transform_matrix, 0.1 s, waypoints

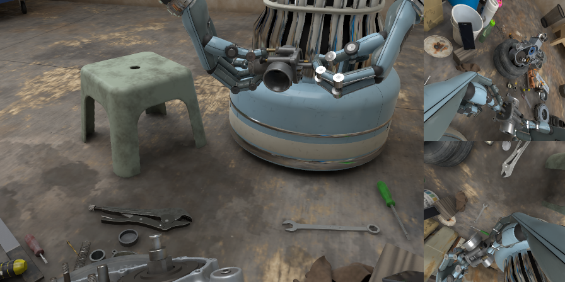R 405 -85 360, -12 99 2, -17 -1 -98, 27, tips 18 71 127, 26 115 127, 7 114 127, -11 107 122, -28 110 106. L 418 26 369, -10 -98 -15, -61 -6 79, 0, tips 16 -78 126, 26 -88 127, 6 -88 127, -9 -62 62, -21 -61 54. Camera 1048 31 581, -82 -26 -52, -30 95 0
right matrix: 0.977 -0.174 -0.123 0.405 0.124 -0.006 0.992 -0.085 -0.173 -0.985 0.016 0.360; gripper: 0.027; thumb: 0.018 0.071 0.127; index: 0.026 0.115 0.127; middle: 0.007 0.114 0.127; ring: -0.011 0.107 0.122; little: -0.028 0.110 0.106
left matrix: 0.785 -0.612 -0.097 0.418 -0.171 -0.064 -0.983 0.026 0.595 0.789 -0.155 0.369; gripper: 0.000; thumb: 0.016 -0.078 0.126; index: 0.026 -0.088 0.127; middle: 0.006 -0.088 0.127; ring: -0.009 -0.062 0.062; little: -0.021 -0.061 0.054

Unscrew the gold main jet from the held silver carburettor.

right matrix: 0.977 -0.176 -0.123 0.405 0.124 -0.005 0.992 -0.085 -0.175 -0.984 0.017 0.361; gripper: 0.012; thumb: 0.019 0.084 0.124; index: 0.023 0.097 0.123; middle: 0.007 0.103 0.123; ring: -0.011 0.108 0.122
left matrix: 0.891 -0.442 -0.105 0.417 -0.161 -0.093 -0.983 0.026 0.425 0.892 -0.154 0.370; thumb: 0.016 -0.080 0.125; index: 0.025 -0.087 0.127; middle: 0.006 -0.087 0.126; ring: -0.009 -0.062 0.060; little: -0.021 -0.061 0.052
